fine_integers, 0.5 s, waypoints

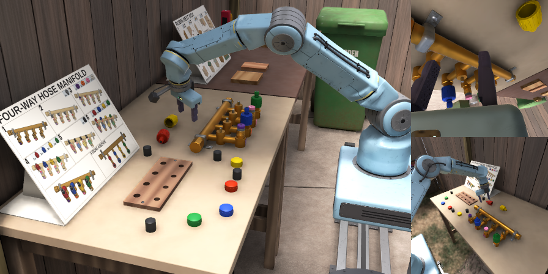R 682 47 109, 6 -29 -96, 86 -47 20, 54. Camera 204 1311 662, 27 -86 -44, -95 -30 0
68225,4746,10949,24746,14232,-1362,5374

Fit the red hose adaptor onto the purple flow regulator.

75478,10550,7685,18210,20878,-3512,5374
